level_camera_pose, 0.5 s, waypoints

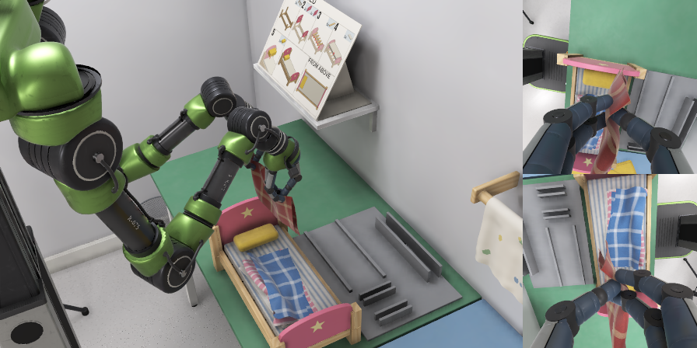R -17 932 1129, 1 100 1, -91 1 -42, 0, tips 0 3 142, 12 14 144, -12 1 146. L -100 942 1279, -1 100 0, 87 0 49, 0, tips 0 7 146, 12 -5 147, -12 -4 148. Base. Camera 1292, -5 61 79, 100 8 0
R496733532501600501409501458000t500500500i500500500m500500500 L475736570499600500587500549000t500500500i500500500m500500500 B500500500

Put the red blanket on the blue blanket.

R496733533501600500409501458000t500515490i500492497m500482491 L475736570500600500587500549000t500475485i500519490m500521488 B489406501
